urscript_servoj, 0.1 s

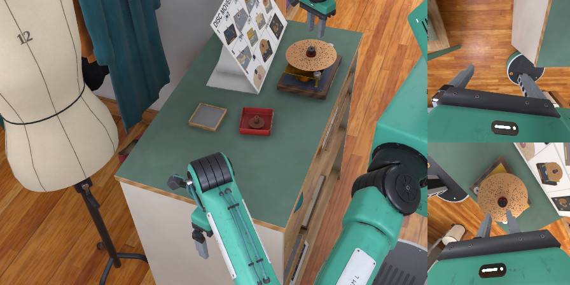R joints 116 60 -104 110 -75 93 156, 528 -317 197, -1 0 -100, 96 -29 -1, 34. L joints -51 84 79 125 104 -115 33, 348 488 224, 0 0 -100, 0 -100 0, 110. Torso joints 609. Base. Camera -75 965 1209, 44 -52 -73, -82 -57 -9
servoj([2.0212, 1.0387, -1.8198, 1.9195, -1.3090, 1.6296, 2.7285]) # right
rq_move(176) # right
servoj([-0.8857, 1.4631, 1.3850, 2.1843, 1.8150, -2.0116, 0.5674]) # left
rq_move(0) # left
set_torso([0.609])
set_base([0.000, 0.000, 0.0000])

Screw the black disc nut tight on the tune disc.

servoj([2.0740, 1.0541, -1.7818, 1.9513, -1.2530, 1.6974, 2.7589]) # right
